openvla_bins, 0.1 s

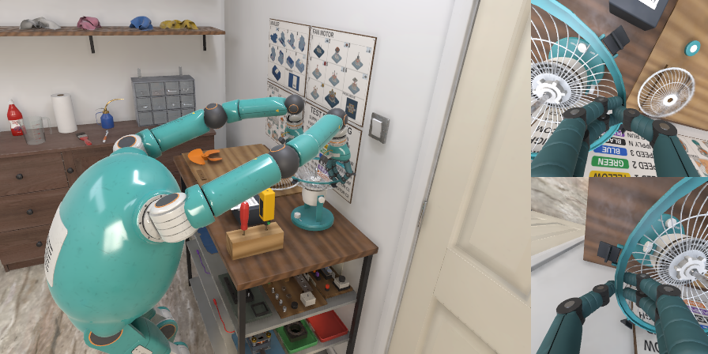R 270 9 1333, 16 85 51, -65 -29 70, 5, tips 0 -11 145, 12 12 147, -12 11 146. L 117 -77 1484, 5 79 61, -66 -43 61, 0, tips 0 -1 139, 12 -4 144, -12 -1 143. Base. Camera 821, 3 -90 -44

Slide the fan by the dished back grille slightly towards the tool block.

128 127 128 129 128 128 0 128 128 128 128 128 128 128 128 128 129 127 126 128 128 127 0 128 131 130 128 125 130 128 125 130 128 128 128
